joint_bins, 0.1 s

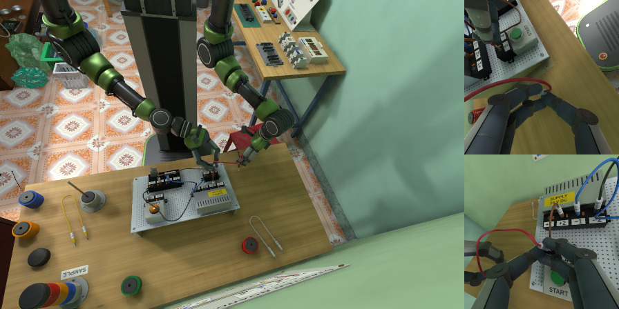R joints -53 -12 85 103 -22 16, 374 179 105, 70 52 -49, 43 -85 -30, 0, tips 0 -5 144, 12 10 147, -12 0 144. L joints 35 -14 102 1 -104 -70, 338 293 60, 35 -51 -78, -76 33 -56, 0, tips 0 8 145, 12 -8 146, -12 1 143. Torso joints 738. Base. Camera 733 119 801, -49 16 -86, 9 99 13

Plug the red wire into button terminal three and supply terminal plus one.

128 128 127 129 128 127 0 128 128 128 128 128 128 128 128 128 128 128 128 128 128 128 1 128 128 128 128 128 128 128 128 128 128 128 128 128
